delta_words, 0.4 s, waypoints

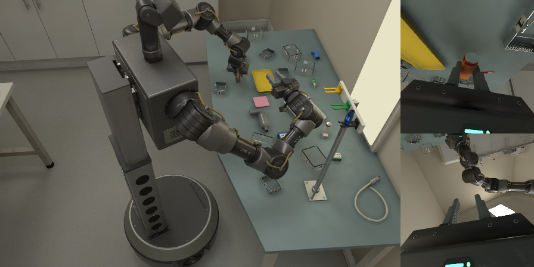R 293 934 1127, -39 1 92, -92 -1 -39, 36. L 184 1199 1467, 13 86 49, -96 -2 27, 27. Base. Camera 1255, -2 76 65, 100 3 0

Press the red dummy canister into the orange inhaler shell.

R left 1 tipaway 0 L left 2 down 34 away 4 tipaway 0 close 27 B500500500
